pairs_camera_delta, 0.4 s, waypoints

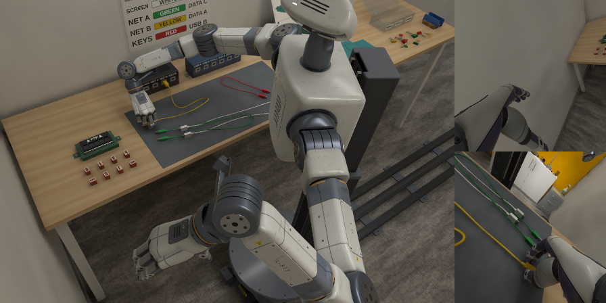R -311 -118 1528, -4 66 75, 56 64 -53, 8, tips 15 36 124, 23 59 125, 6 59 125, -10 40 60, -21 40 55. L -96 198 710, -4 66 75, 100 -1 7, 96, tips 15 12 123, 21 -106 124, 4 -106 125, -13 -107 122, -28 -104 102. Base. Camera 1097, 4 -66 -75

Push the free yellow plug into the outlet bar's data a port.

R: position x=+7 y=-21 z=-14 rotation rx=-0.1 ry=+2.6 rz=+2.9 grip=-8 thumb thumb_x=+3 thumb_y=+24 thumb_z=-10 index index_x=-2 index_y=-12 index_z=-4 middle middle_x=-1 middle_y=-11 middle_z=-6 ring ring_x=+0 ring_y=+1 ring_z=-3 little little_x=+0 little_y=+1 little_z=-3 | L: position x=+0 y=+0 z=+0 | base forward=+0 left=+0 turn_left=+0.0
